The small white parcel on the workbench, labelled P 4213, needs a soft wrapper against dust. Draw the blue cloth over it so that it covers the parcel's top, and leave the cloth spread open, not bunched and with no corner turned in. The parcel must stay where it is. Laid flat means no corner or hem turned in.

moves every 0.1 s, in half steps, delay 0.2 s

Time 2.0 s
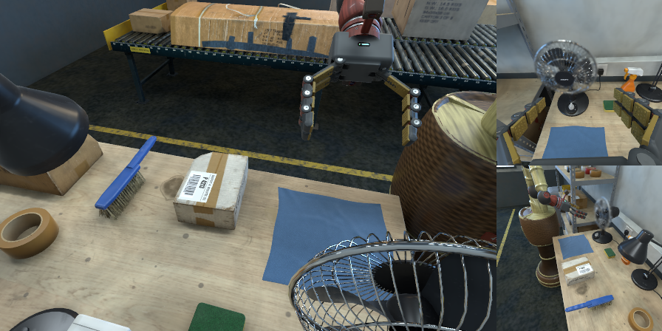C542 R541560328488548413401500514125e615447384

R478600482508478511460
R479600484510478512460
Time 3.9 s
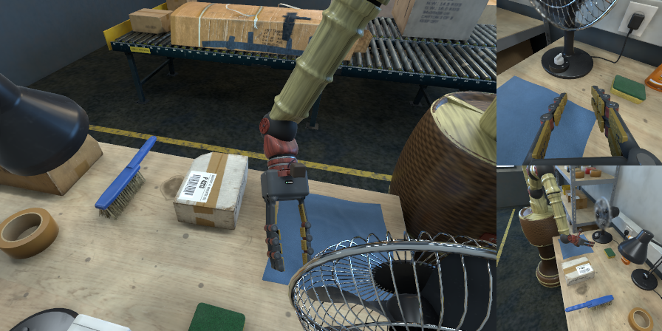C542 R526622319508558419403485480052e572490377

hold
hold
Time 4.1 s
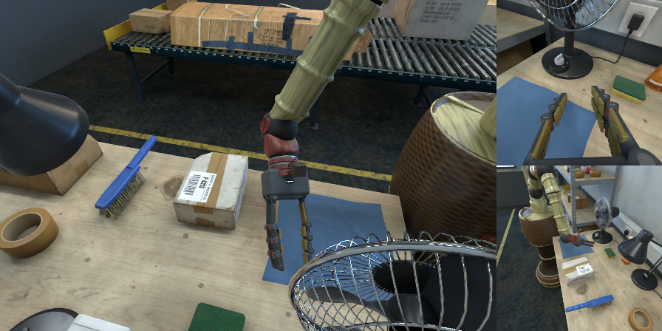C542 R526622319508558419403485480052e572490378

R494512503
R486528504
R486536504
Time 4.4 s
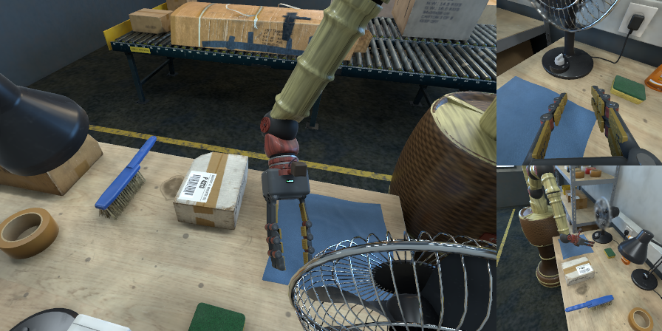C542 R526622319508558419403485480052e571491378

R488532505
R495528504
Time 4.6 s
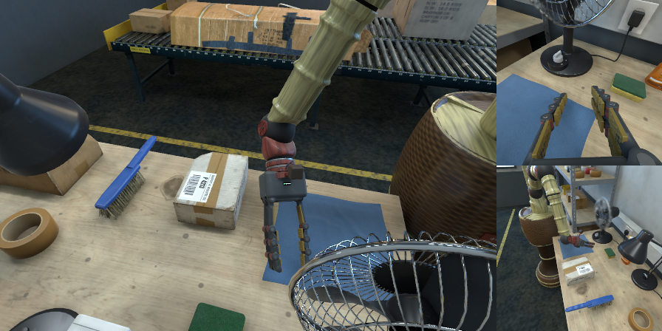C542 R524626320508558419403485480052e569496378

R501524503
R504520502
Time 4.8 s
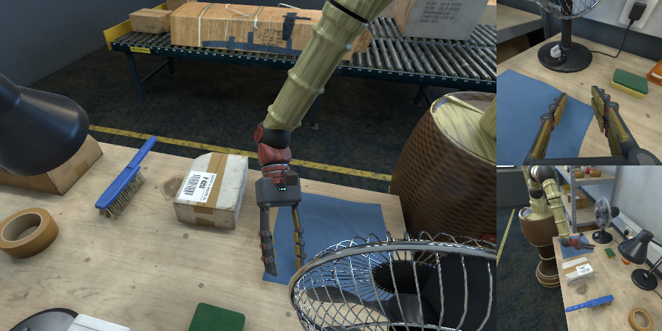C542 R522630320508558419403485480052e567499378

R504514502
R504508502
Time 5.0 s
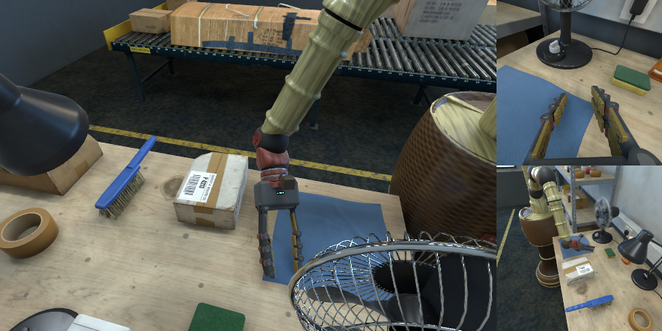C542 R522633320508558419403485480052e567501378

hold
hold
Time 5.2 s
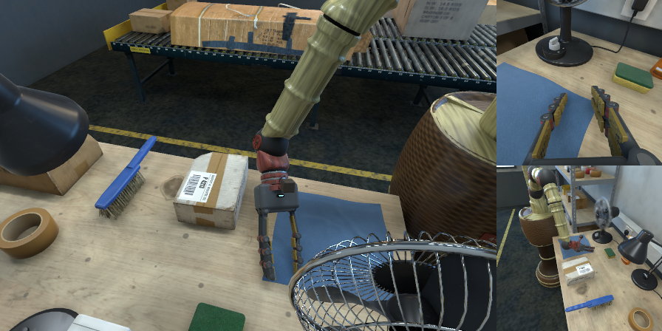C542 R522634320508557419403485480052e566502378

R502504501501502498490
R504506502503502499490
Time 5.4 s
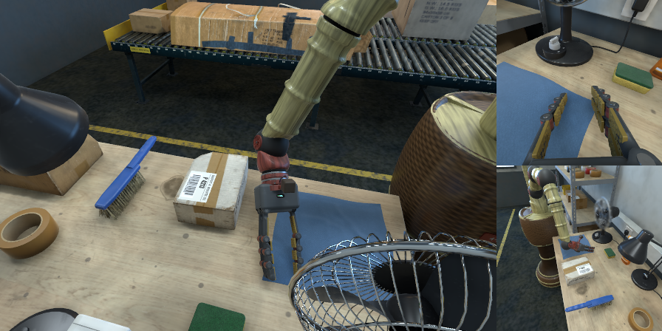C542 R522634320508557418403484480052e566502378

R508506502502500501490
R514506503500500504500
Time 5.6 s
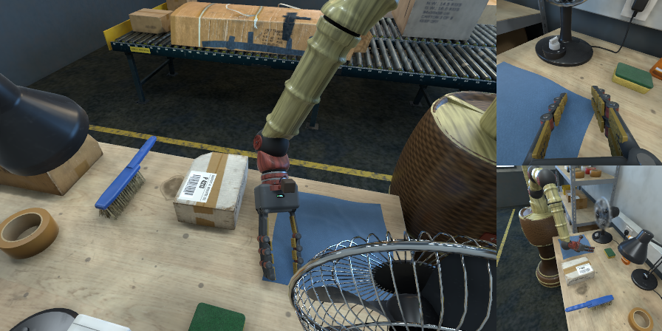C542 R522634320507557418403484480052e566502378

R518506505500500509500
R520506506501500512490
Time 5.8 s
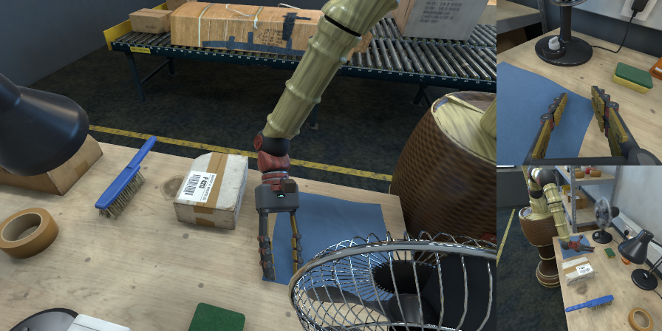C542 R523634320507557418403483480050e567502378

R516506504499500515490
R511506501499500520490
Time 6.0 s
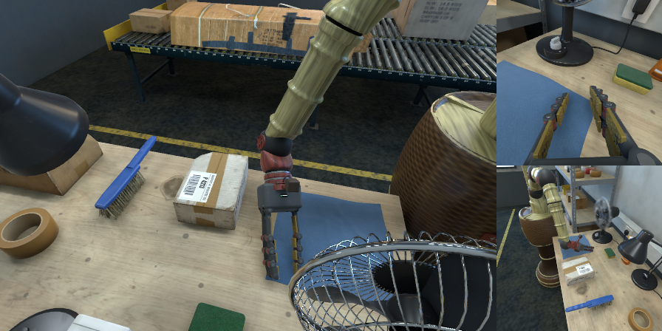C542 R524634321505557418404479480042e568501379

R504506500498500526490
R500504500497500528500
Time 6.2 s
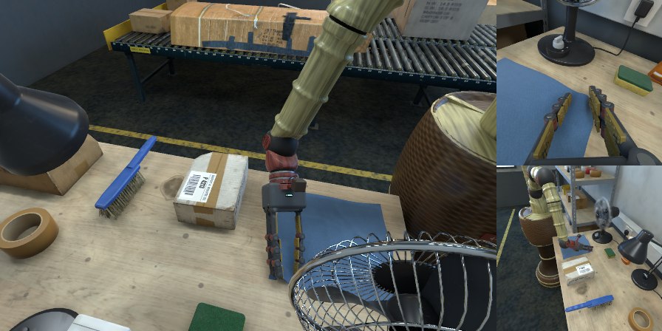C542 R525634321502556417405474481041e568501379

R498500499497500519490
R497498496499500506490
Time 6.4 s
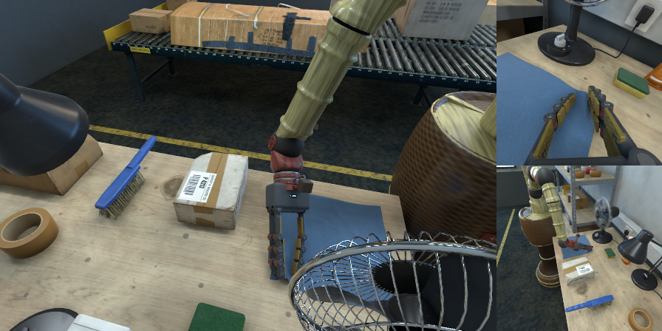C542 R525635321496555416409464481034e569501379

R496498498499502502490
R500498500500502500490
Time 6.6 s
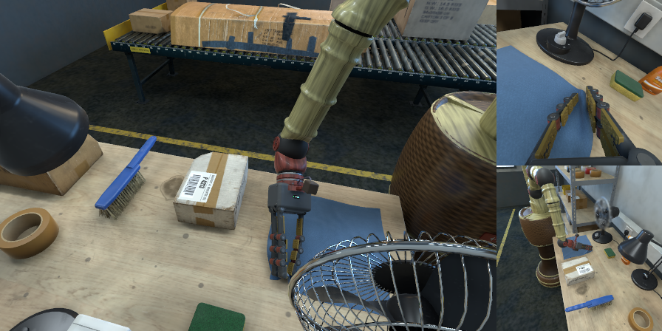C542 R525635320493553416411459481030e570501379

R504498502500500500490
R506500501503500499490
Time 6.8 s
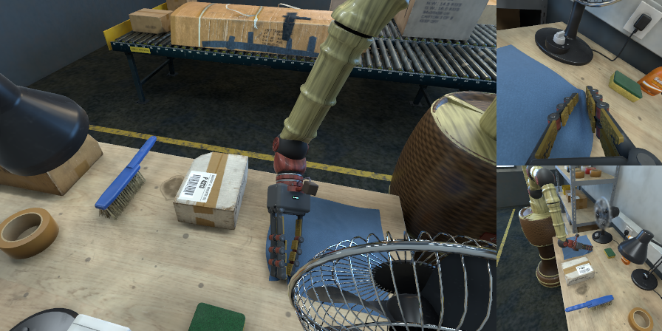C542 R524635320493553416411459482025e570501379

R506500501501500498490
R506500501501500498491
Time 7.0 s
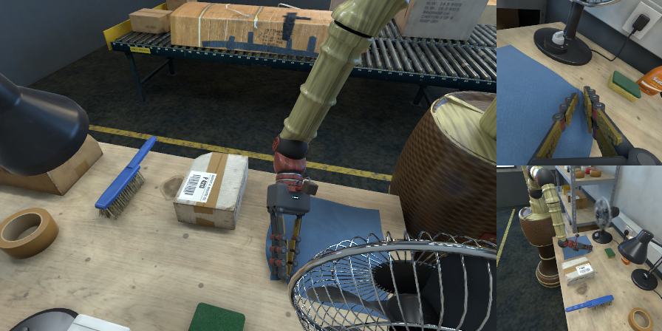C542 R524635320493553416411459482018e570501379

R505502503501500498495
hold
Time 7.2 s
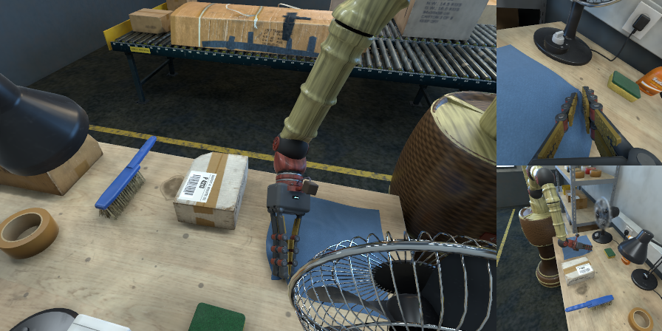C542 R524634320493553416411459482008e570501379

hold
R508504502
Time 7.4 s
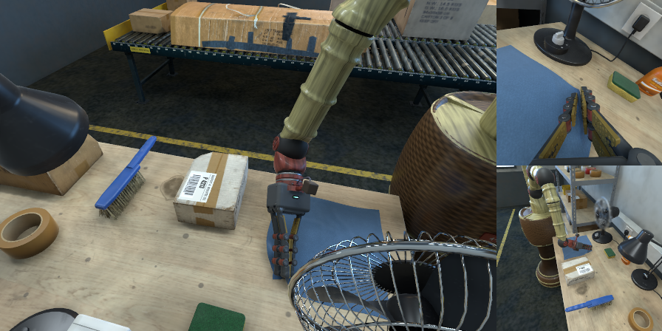C542 R524634320493553416411459482003e570501379

hold
R507502504501502498500
R498494512501510494500
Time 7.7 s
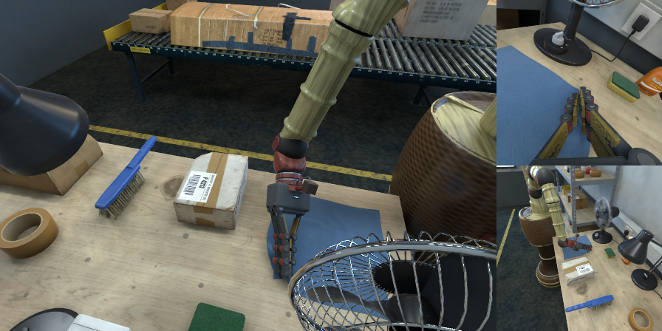C542 R524634320493553416411459482003e570501379

R488484523502522488500
R478474529501528485495
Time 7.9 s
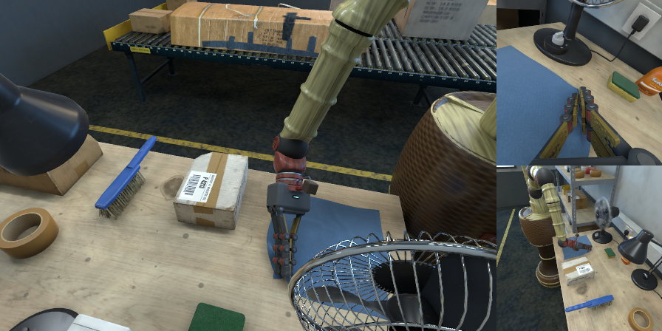C542 R524634320492553416410459483003e570500380

R476466533501530485500
R472458535500530482500
